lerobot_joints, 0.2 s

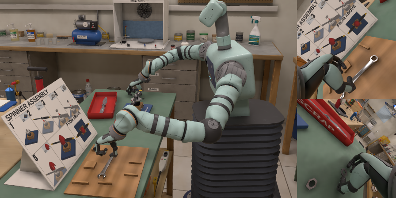R joints 48 74 -48 119 63 -82 95, 516 -301 -1, 0 0 -100, 98 -18 0, 18, tips 13 18 91, 14 61 92, 6 36 62. L joints 35 62 -3 79 90 -81 14, 587 464 46, 1 0 -100, -98 20 -1, 14, tips 14 -21 90, 14 -58 92, 5 -37 62. Torso joints 200. Base. Camera 415 1499 683, 1 -93 -36, -100 -1 -1
{"right_j1.pos": 47.6, "right_j2.pos": 74.0, "right_j3.pos": -48.3, "right_j4.pos": 118.5, "right_j5.pos": 62.9, "right_j6.pos": -82.4, "right_j7.pos": 95.5, "right_grip.pos": 23, "right_thumb_x.pos": 13.4, "right_thumb_y.pos": 17.8, "right_thumb_z.pos": 90.7, "right_index_x.pos": 13.7, "right_index_y.pos": 61.4, "right_index_z.pos": 91.7, "right_middle_x.pos": 5.5, "right_middle_y.pos": 36.3, "right_middle_z.pos": 62.3, "left_j1.pos": 35.4, "left_j2.pos": 61.9, "left_j3.pos": -3.4, "left_j4.pos": 79.1, "left_j5.pos": 89.8, "left_j6.pos": -80.5, "left_j7.pos": 13.6, "left_grip.pos": 18, "left_thumb_x.pos": 13.9, "left_thumb_y.pos": -20.7, "left_thumb_z.pos": 90.2, "left_index_x.pos": 14.3, "left_index_y.pos": -58.5, "left_index_z.pos": 91.6, "left_middle_x.pos": 4.8, "left_middle_y.pos": -36.6, "left_middle_z.pos": 62.5, "t1.pos": 199.7, "forward.pos": 0.0, "left.pos": 0.0, "turn_left.pos": 0.0}

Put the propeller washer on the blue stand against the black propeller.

{"right_j1.pos": 47.4, "right_j2.pos": 73.8, "right_j3.pos": -48.3, "right_j4.pos": 118.4, "right_j5.pos": 62.5, "right_j6.pos": -82.3, "right_j7.pos": 95.5, "right_grip.pos": 23, "right_thumb_x.pos": 13.3, "right_thumb_y.pos": 17.4, "right_thumb_z.pos": 90.7, "right_index_x.pos": 13.7, "right_index_y.pos": 61.7, "right_index_z.pos": 91.8, "right_middle_x.pos": 5.5, "right_middle_y.pos": 36.8, "right_middle_z.pos": 61.8, "left_j1.pos": 35.5, "left_j2.pos": 61.9, "left_j3.pos": -3.4, "left_j4.pos": 79.1, "left_j5.pos": 89.8, "left_j6.pos": -80.5, "left_j7.pos": 13.7, "left_grip.pos": 18, "left_thumb_x.pos": 14.1, "left_thumb_y.pos": -20.1, "left_thumb_z.pos": 90.3, "left_index_x.pos": 13.8, "left_index_y.pos": -58.4, "left_index_z.pos": 91.6, "left_middle_x.pos": 4.8, "left_middle_y.pos": -36.6, "left_middle_z.pos": 62.5, "t1.pos": 199.6, "forward.pos": 0.1, "left.pos": 0.0, "turn_left.pos": 0.0}
